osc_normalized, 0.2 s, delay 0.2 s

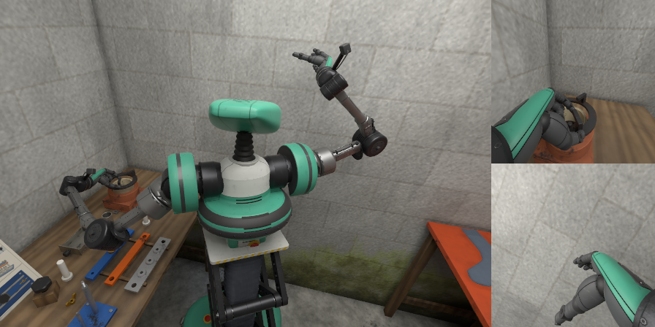R 206 -265 772, 86 44 25, 45 -89 3, 96, tips 15 -12 123, 21 106 124, 4 106 125, -13 107 122, -28 104 102. L 448 490 162, 21 -69 -69, -96 -1 -27, 25, tips 16 -19 124, 16 -71 125, 6 -45 63, -10 -43 56, -22 -42 50. Base. Camera -646 218 871, 82 -27 -51, -28 -96 5

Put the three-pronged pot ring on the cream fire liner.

[0.000, 0.000, 0.000, 0.000, 0.000, 0.000, -1.00, 0.000, 0.000, 0.000, 0.000, 0.000, 0.000, 0.000, 0.000, 0.000, 0.000, 0.000, 0.000, 0.000, 0.000, 0.000, -0.001, 0.000, -0.028, -0.004, -0.011, 0.014, 0.80, 0.000, 0.000, 0.000, 0.000, 0.000, 0.000, 0.000, 0.000, 0.000, 0.000, 0.000, 0.000, 0.000, 0.000, 0.000, 0.000, 0.000, 0.000]
